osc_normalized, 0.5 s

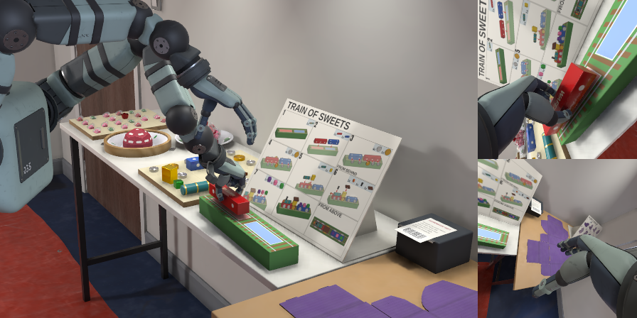R 550 -90 328, 0 0 -100, 100 0 0, 81, tips 13 -10 103, 18 89 104, 3 90 105, -11 90 102. L 511 227 78, -17 24 -95, -81 -59 0, 16, tips 13 -20 104, 12 -59 105, 5 -38 53, -9 -36 47. Base. Camera 729 -1238 685, -12 94 -33, 99 13 1

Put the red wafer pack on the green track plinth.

[0.000, 0.000, 0.000, 0.000, 0.000, 0.000, -1.00, 0.000, 0.000, 0.000, 0.000, 0.000, 0.000, 0.000, 0.000, 0.000, 0.000, 0.000, 0.000, 0.007, 0.017, -0.066, -0.023, -0.030, -0.014, 0.96, -0.003, 0.035, 0.010, -0.001, -0.034, 0.011, 0.000, 0.000, 0.000, 0.000, 0.000, 0.000, 0.000, 0.000, 0.000]
